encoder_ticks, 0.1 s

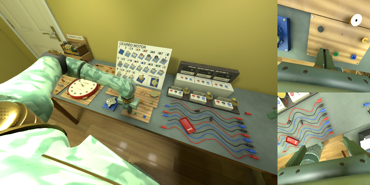R joints 97 57 -76 90 136 -129 80, 519 -355 232, 0 0 -100, 0 -100 0, 110. L joints 90 55 -110 122 94 -83 105, 384 238 20, 0 0 -100, 17 -98 0, 5. Torso joints 305. Base. Camera 148 39 531, 58 33 -74, 49 -87 0
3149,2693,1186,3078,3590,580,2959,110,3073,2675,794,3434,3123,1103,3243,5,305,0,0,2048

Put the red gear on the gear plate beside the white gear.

3149,2693,1186,3078,3590,580,2959,110,3106,2698,800,3456,3163,1078,3239,0,305,0,0,2048
